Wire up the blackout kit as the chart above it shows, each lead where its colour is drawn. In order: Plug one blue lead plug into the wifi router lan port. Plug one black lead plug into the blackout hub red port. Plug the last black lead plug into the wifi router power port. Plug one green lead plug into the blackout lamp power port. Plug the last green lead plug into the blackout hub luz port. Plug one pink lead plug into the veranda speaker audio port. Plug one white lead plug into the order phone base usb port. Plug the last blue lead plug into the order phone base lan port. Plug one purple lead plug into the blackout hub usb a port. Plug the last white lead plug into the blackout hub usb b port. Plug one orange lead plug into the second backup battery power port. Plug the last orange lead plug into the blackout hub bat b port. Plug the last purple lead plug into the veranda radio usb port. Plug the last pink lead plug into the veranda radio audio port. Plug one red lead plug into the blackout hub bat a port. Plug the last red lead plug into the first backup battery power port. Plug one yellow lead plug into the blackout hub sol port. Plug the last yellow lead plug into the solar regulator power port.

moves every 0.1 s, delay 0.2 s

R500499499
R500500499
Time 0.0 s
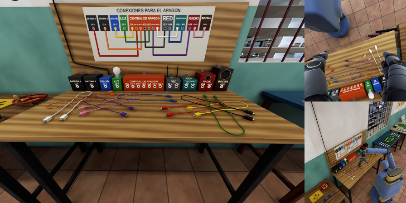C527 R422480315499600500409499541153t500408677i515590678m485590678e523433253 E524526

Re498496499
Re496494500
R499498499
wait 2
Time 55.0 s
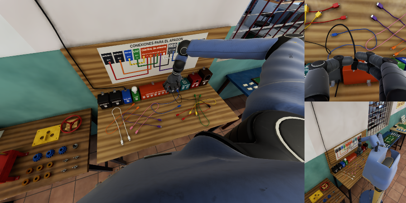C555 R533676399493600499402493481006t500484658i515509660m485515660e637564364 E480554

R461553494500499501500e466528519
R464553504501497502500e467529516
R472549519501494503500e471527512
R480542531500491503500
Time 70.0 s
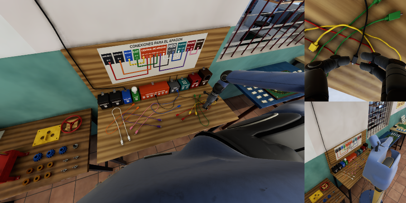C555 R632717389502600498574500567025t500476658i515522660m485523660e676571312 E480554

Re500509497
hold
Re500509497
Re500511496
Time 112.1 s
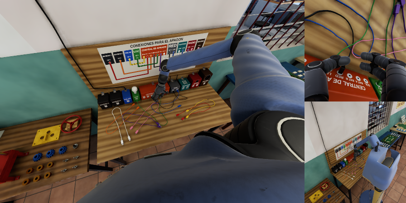C555 R506705397490599489439485422025t500476658i515522660m485523660e602564385 E480554

R456498450504460499500e438496518
R455499451504461499500e439499515
R456500451504461500500e439500512
R457500451503461501500e437501508
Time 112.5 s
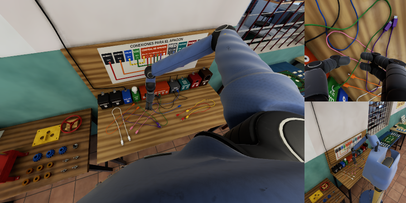C555 R486706373500600492500492400025t500476658i515522660m485523660e577563392 E480554

R458499451503462501500e437502505
R457499451503461502500e436501502
R459506453502463503500
R462514457499466505500
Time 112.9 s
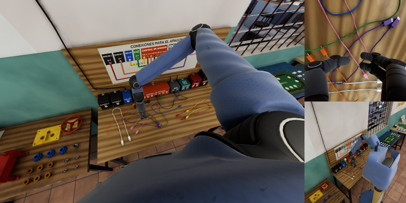C555 R470706356502600497549497413025t500476658i515522660m485523660e548563395 E480554

R470522464496472506500
R479523477495481505500
R488517488496490504500
R495507495498496502500
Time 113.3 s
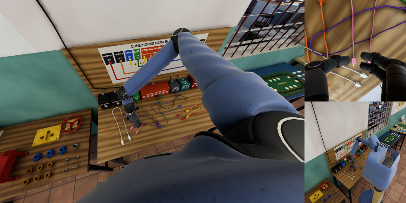C555 R455714338497600494585499447025t500476658i515522660m485523660e534571394 E480554

hold
R499499499
hold
R499503500
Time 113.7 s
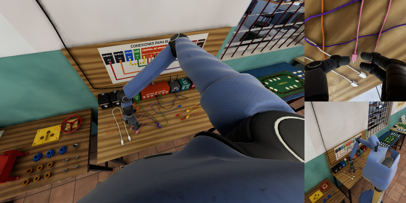C555 R453716337496600492587500450025t500476658i515522660m485523660e534573393 E480554

R499509501500498500500
R500513501500497500500e500507499
R499515500e500509499
R499514499e499511498
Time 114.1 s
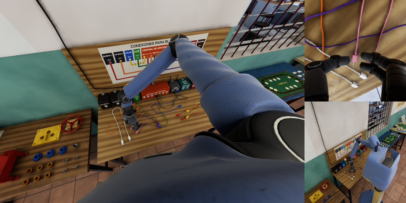C555 R453719338496600491588500452025t500476658i515522660m485523660e534575393 E480554

R500512498e501509499
R500507499
hold
hold
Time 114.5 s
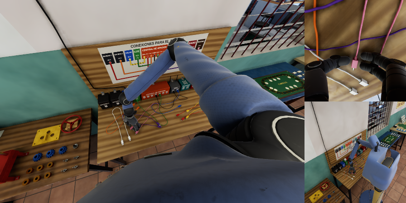C555 R453725338496600491588500452024t500476658i515522659m485523660e533579392 E480554

Ri500501502
R499501500500500501500t500505501i500497502m500495500
hold
Rt500504500m500495500
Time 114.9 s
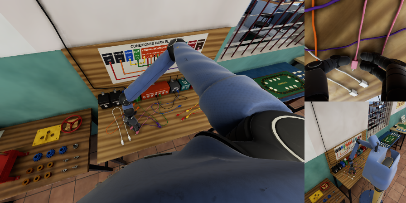C555 R453725338496600492588500452024t500476658i515522659m485523660e533579392 E480554

Rt500503500i500497501m500495500
Rt500503500i500497501m500495500
R499501499t500503500i500497501m500495500
Rt500498500i500497502m500501500
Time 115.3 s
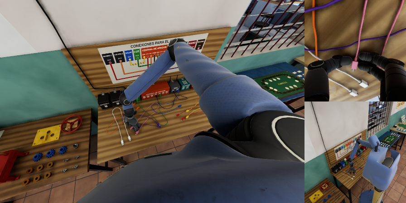C555 R453725338495600492588500452012t500482658i515517658m485516660e533579392 E480554

Ri500497501
Ri500497501
Ri500497502
Ri500497502
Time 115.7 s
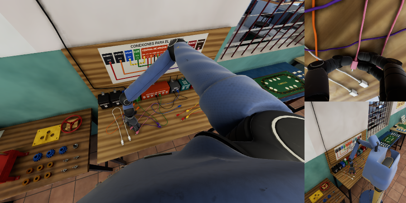C555 R453725338495600492588500452013t500480658i515514658m485517660e533579392 E480554

Ri500497502
Ri500497502
Ri500497502
Ri500497502
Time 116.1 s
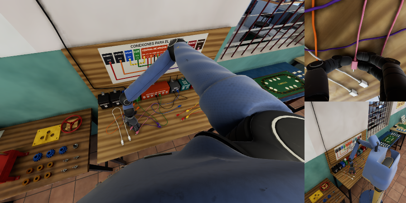C555 R453725338495600492588500452012t500480658i515511659m485517660e533579392 E480554

Ri500496501
Ri500496501
Ri500496501
Ri500496501
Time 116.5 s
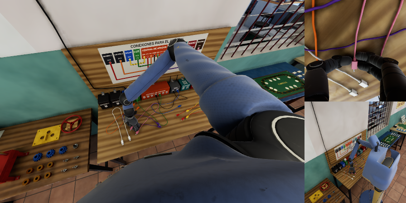C555 R453725338495600492588500452011t500480658i515508659m485517660e533579392 E480554

Rt500501500i500501501
Rt500505498i500499499m500496498
Rt500509496i500496498m500493497
Rt500512495i500492497m500491496
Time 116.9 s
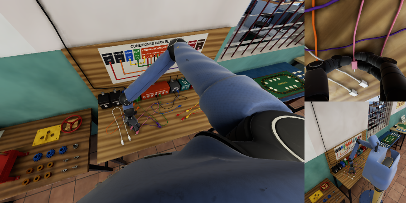C555 R453725338495600492588500452010t500480658i515507659m485517660e533579392 E480554

hold
Ri500492497m500491496
Rt500510495
hold
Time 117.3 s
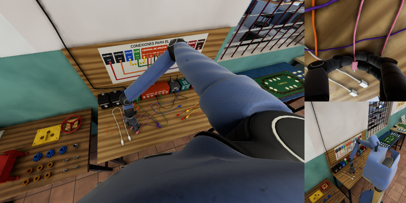C555 R453725338495600492588500452007t500482658i515507658m485516660e533579392 E480554

hold
R499490499500501500500
R500477500500503500500
R504460503500506500500t500509496
R511448506500509500500t500508496i500494497m500493497e522463506
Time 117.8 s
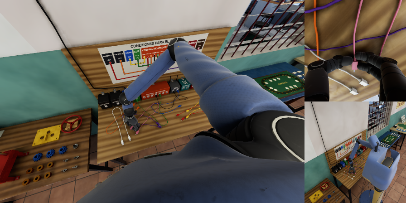C555 R453721338495600492587500450007t500482658i515507659m485516660e534576393 E480554

R516439511501512499500i500493497e529455507
R520437514501515498500t500509495i500492496m500492496e533454505
R522437516501516498500t500511495i500491496m500491496
R522437517500516499500m500490495e540451499
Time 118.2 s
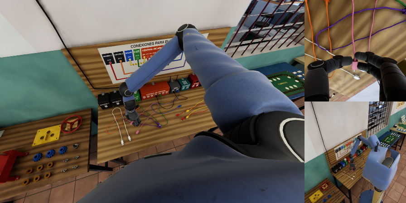C555 R459696343494600494577501436007t500482658i515507660m485516660e546558395 E480554

R523438516499516501500i500491495
R524438517497516503500t500511494
R523440516495516506500
R522443516495515508500e578476481
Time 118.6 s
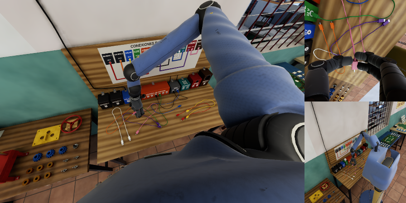C555 R471667351489599494557502418007t500483658i515507660m485516660e567539393 E480554

R522446515494514509500e580480476
R520446515494514510500e580485471
R521445515494514510500e578489466
R522442516493514510500e577495462
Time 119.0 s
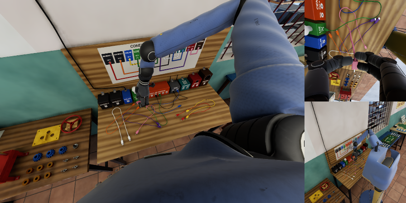C555 R479644358473596491538502408007t500483658i515507660m485516660e599530384 E480554

R522440516492514511500e575497457
R521438515493514512500
R519436513493512512500
R517434512493510513500
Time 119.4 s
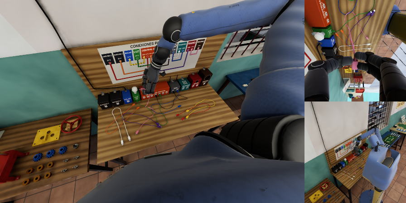C555 R487621364458590489520498402007t500483658i515507660m485516660e630527367 E480554

R514435511494508514500e550508456
R512433509494506514500e543508459
R510433507495503515500e537511462
R507433505496502516500e532513465
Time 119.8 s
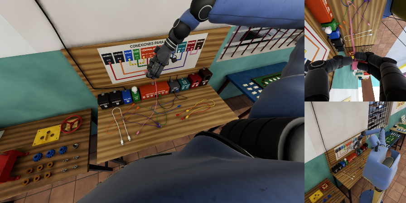C555 R494590370438577488508492401007t500483658i515507660m485516660e650529349 E480554

R506432503497501516500e528514469
R505432502497500516500e524512472
R504432502498500517500
R503431502498500517500
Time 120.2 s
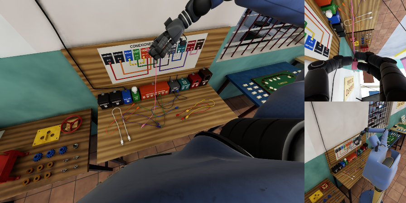C555 R496561372422561487509489401007t500483658i515507660m485516660e661533337 E480554

R504431502498500517500
R504432502498500517500
R504432502498500516500e510506485
R503431502499500510500e504495494
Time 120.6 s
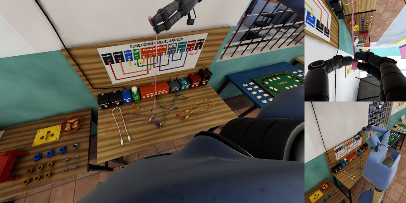C555 R498532373410541486510490401007t500483658i515507660m485516660e666537330 E480554

R505431501500501505500e499490500
R510436499498503502500e499489498
R512448497497504501500
R508471496
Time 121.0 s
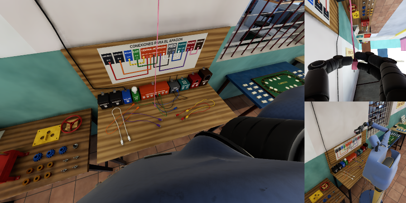C555 R502504374407535488508488401007t500483658i515507660m485516660e666532330 E480554

hold
hold
hold
hold
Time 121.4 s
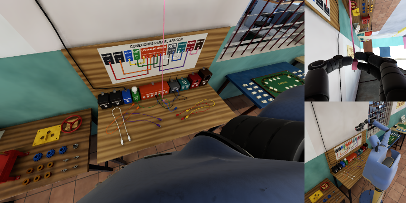C555 R503500374407534489507487401007t500483658i515507660m485516660e665531330 E480554

hold
R498498496
hold
R499498497
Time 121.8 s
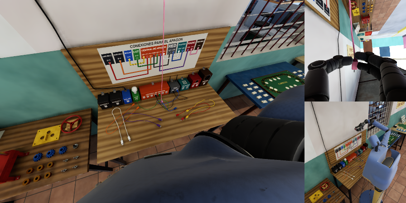C555 R503500374407534489507487401007t500483658i515507660m485516660e666531329 E480554

hold
hold
hold
hold
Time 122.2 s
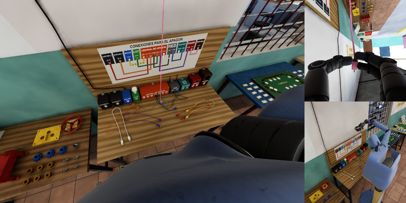C555 R503500374407534489507487401007t500483658i515507660m485516660e666531329 E480554

hold
hold
hold
hold
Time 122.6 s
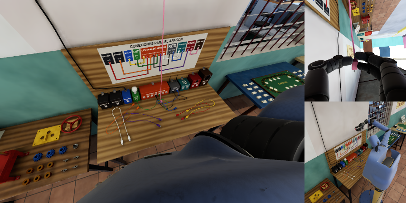C555 R503500374407534489507487401007t500483658i515507660m485516660e666531329 E480554

hold
hold
hold
hold
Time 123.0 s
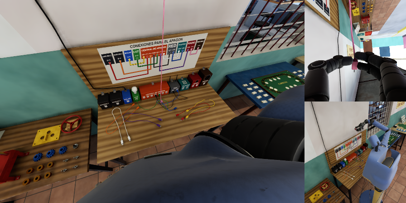C555 R503500374407534489507487401007t500483658i515507660m485516660e666531329 E480554

R507497492500502500500
R516495485500503500500
R525492478499504500500
R529491475499505499500
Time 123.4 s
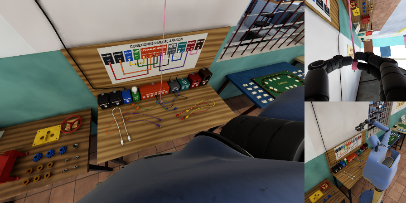C555 R508499370406534492504487401007t500483658i515507660m485516660e668533326 E480554

R531490474500505499500
R531491474500505499500
R530491475500506499500
R528491476500506500500
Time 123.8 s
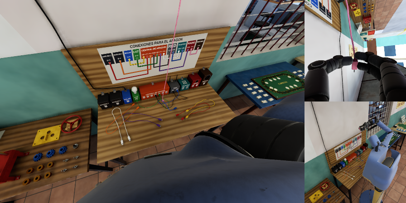C555 R522495360406534500495486401007t500483658i515507660m485516660e675540316 E480554

R523493480500504500500
R516495485501503499500
R507496491
hold
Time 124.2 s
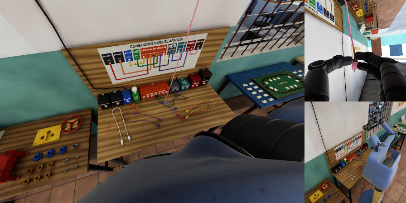C555 R531493354406534506489487401007t500483658i515507660m485516660e678547308 E480554

hold
hold
hold
hold
